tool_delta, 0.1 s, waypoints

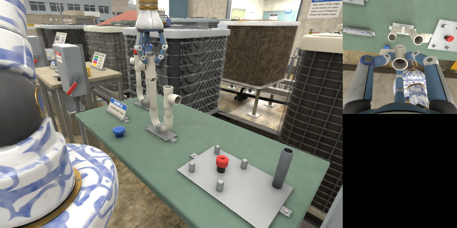R -71 111 680, 0 100 -1, 34 -1 -94, 27, tips 0 -21 145, 18 11 145, -20 11 146. Base. Camera 413, 0 43 90, 100 -1 0

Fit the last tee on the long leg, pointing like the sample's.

R504482498501500507485t500524487i471483480m529483480 B500500500
